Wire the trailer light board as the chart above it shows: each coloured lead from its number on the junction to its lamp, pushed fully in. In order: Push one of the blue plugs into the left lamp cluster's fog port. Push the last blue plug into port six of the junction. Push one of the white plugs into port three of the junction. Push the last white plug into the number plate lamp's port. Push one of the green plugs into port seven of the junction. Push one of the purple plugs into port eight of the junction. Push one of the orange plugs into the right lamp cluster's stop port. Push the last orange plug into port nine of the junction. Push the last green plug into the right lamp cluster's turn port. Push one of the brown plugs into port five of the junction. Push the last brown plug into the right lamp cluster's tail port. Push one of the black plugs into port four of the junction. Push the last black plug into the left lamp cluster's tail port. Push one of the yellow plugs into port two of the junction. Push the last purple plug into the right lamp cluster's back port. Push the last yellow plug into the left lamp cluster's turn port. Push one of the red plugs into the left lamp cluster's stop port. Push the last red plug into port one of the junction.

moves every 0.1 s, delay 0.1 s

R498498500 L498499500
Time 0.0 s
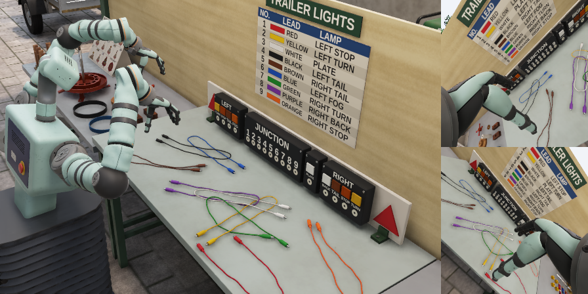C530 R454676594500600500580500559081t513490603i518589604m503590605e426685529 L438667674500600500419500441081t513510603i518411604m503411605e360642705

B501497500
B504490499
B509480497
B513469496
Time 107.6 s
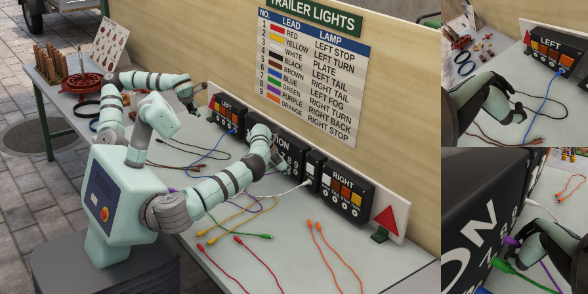C530 R564767671527581552551534421001t516529589i516547591m506538552e524715595 L476731719544590492538474411012t515478590i514443591m505463562e393692714

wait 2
Rt502512495i503488492
Rt501503499i501496498
Rt500499500i500501500
Rt500499500i500501500
Rt500499500i500501500
Rt500498500i500502500
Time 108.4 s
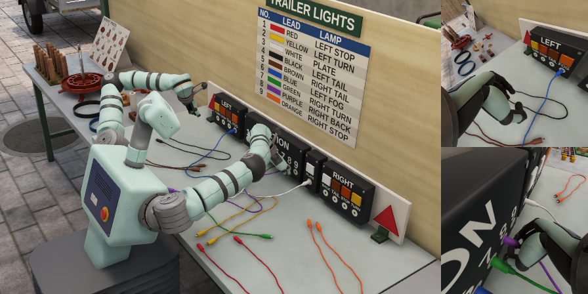C530 R564767671527581552551534421005t516527590i515550592m506538553e524715595 L476731719544590492538474411012t515478590i514443591m505463562e393692714

Ri500501499
Ri500501499
Ri500502500m500500501
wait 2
R500495498
R500490498m500499501
R499483495500499500500t499501500m500499504
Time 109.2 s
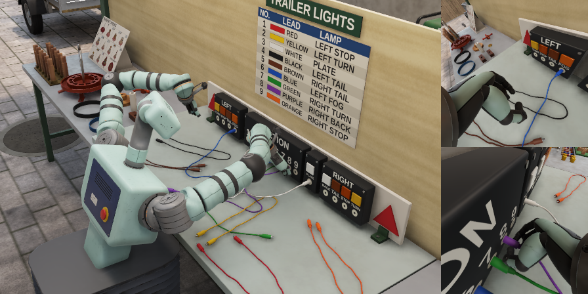C530 R563767671527581552551534421007t516525590i515552591m506538554e524715595 L476731719544590492538474411012t515478590i514443591m505463562e393692714

R497477489499496499500i499500500m500499504
R497473475498491498500t499500500m500500505
R499474460497487498500m500500504
R507482451496484497500i500501500m500500504
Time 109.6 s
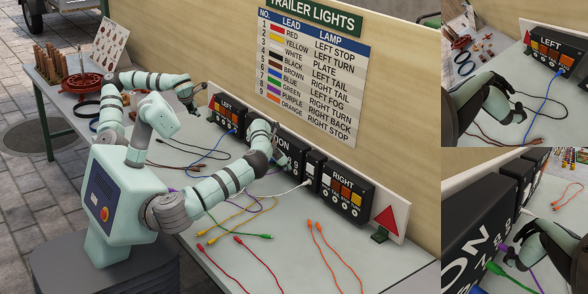C530 R563758666525581553557532424006t515526590i515553591m506537558e527708587 L476731719544590492538474411012t515478590i514443591m505463562e393692714

R514490448495483497500m500500502
R517495448495483497500m500500502
R518496447496483496500
R517497448496483496500
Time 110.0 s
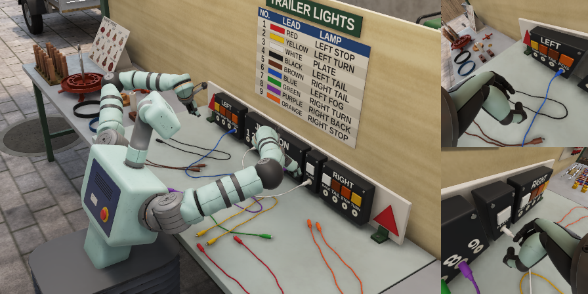C530 R567753644516583553576524439007t515526590i515554591m506537561e535702562 L476731719544590492538474411012t515478590i514443591m505463562e393692714

R517497448496483496500
R517499448497483496500
R517501448497483496500
R517504449497483495500
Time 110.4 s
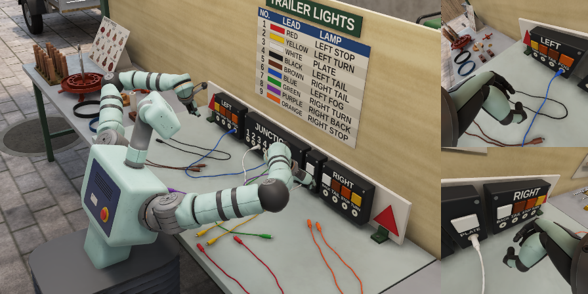C530 R574753624509585552589516458007t515526590i515554591m506537562e534703534 L476731719544590492538474411012t515478590i514443591m505463562e393692714

R517509451498484495500
R516516452499484495500
R514522456499485496500
R511527467499486496500
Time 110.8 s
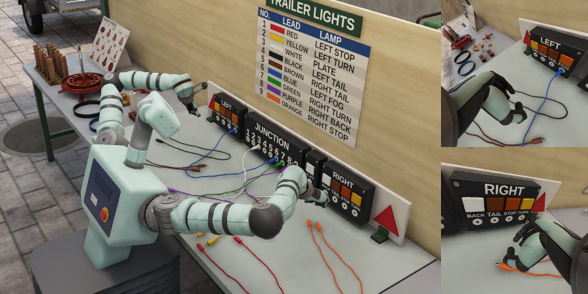C530 R582758599501587550599507485007t515526590i515554591m506537562e527707512 L476731719544590492538474411012t515478590i514443591m505463562e393692714

R509528479499487496500
R505523492500490496500
R500517502500493497500
R498511505500496499500
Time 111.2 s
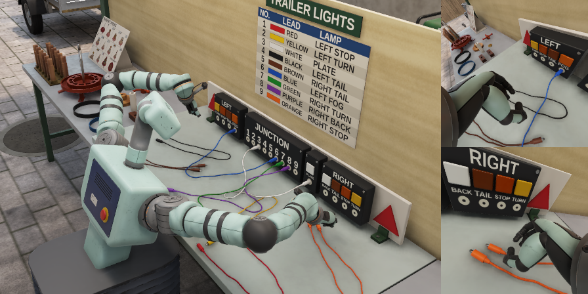C530 R586770589497587549600501504007t515526590i515554591m506537562e524711506 L477731719544590492538474411012t515478590i514443591m505463562e393692714

R498505504500498500500
R499501502
hold
hold
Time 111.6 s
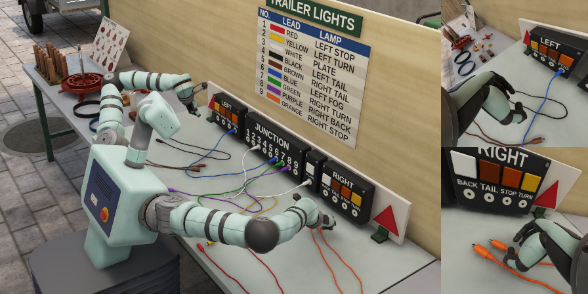C530 R586774590496587548600500509007t515526590i515554591m506537562e525712507 L477731719544590492538474411012t515478590i514443591m505463562e393692714

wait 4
R499498501
hold
hold
R498499501t499499500i500501500
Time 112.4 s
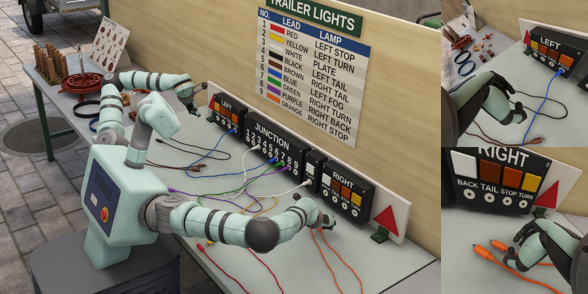C530 R586774591496587548600500508007t515526590i515554591m506537562e526712508 L476731719544590492538474411012t515478590i514443591m505463562e393692714

R497504506t499498500
R497509512500501499500
R498512512i500501500
R498511510
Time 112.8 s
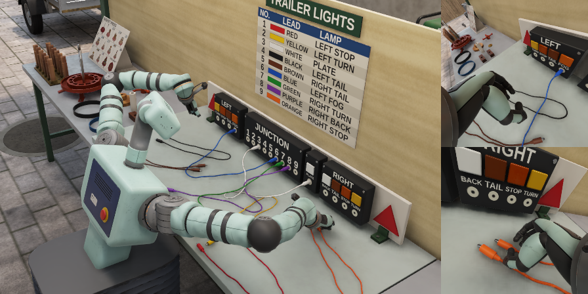C530 R585776593496587548600500508009t514524590i515554591m506537562e527713510 L476731719544590493538474411012t515478590i514443591m505463562e393692714

R498507506
R498504502
Rt500500501
Rt500499501
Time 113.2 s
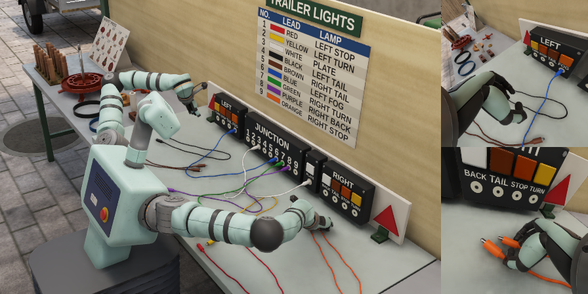C530 R585780596497587548600499508009t514524590i515555591m506537562e529715512 L476731719544590492538474411012t515478590i514443591m505463562e393692714

Rm499500500
Ri499500500
Rt500501501i500498500
Rt500504501i500496501
hold
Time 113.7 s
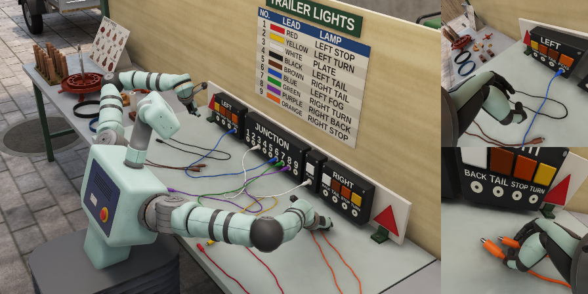C530 R585780596497587548600500508009t515524590i515555591m505537562e529715512 L476731719544590492538474411012t515478590i514443591m505463562e393692714

Ri501495500
Ri501495500
Rt499500500i500499500
Rt500505497i501493496m501500499
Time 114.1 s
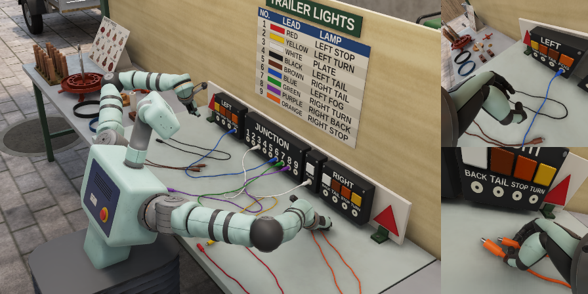C530 R585780596497587548600499508004t515527591i515551592m505536562e529715512 L476731719544590492538474411012t515478590i514443591m505463562e393692714

Rt501512493i502487492m501500497
Rt502518490i504482489
Rm500500497
Rm500500497
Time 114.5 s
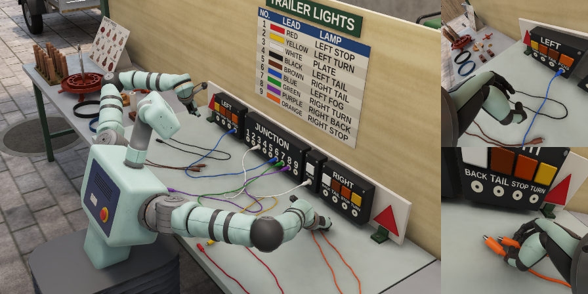C530 R585780597497587548600500508001t515528589i517548590m506537559e529715512 L476731719544590492538474411012t515478590i514443591m505463562e393692714

hold
Rt502517491m500500497
R500499499500501500500
R500493499500502500500
